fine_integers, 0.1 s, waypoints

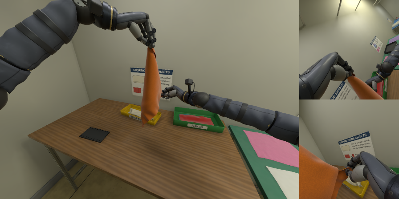R 695 -76 1162, 29 86 -42, 94 -18 29, 0, tips 16 45 121, 22 56 125, 5 55 124, -13 52 122, -28 54 110. L 570 -8 1420, 34 -56 -76, -24 73 -64, 0, tips 10 -43 124, 20 -46 124, 4 -53 127, -13 -47 122, -28 -49 110. Base. Head 0 26. Camera 143 0 1398, 90 0 -44, 0 -100 0
69506,-7577,116221,-16328,-16252,-13251,0,1627,4483,12147,2159,5640,12494,459,5494,12393,-1272,5221,12165,-2779,5428,10960,57010,-833,142039,-5055,26911,-9509,0,991,-4256,12408,2009,-4639,12427,362,-5329,12712,-1251,-4739,12189,-2752,-4876,10955,0,0,0,2,4530

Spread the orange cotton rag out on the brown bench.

69203,-10975,117098,-16052,-18906,-12387,0,1704,5310,11808,2071,4863,12214,423,5379,12346,-1272,5215,12167,-2785,5422,10961,53020,-3097,140539,-3754,27600,-9155,0,1669,-6106,11686,1955,-3834,12087,439,-4555,12322,-1249,-4759,12183,-2749,-4873,10956,-70,0,1,3,4473
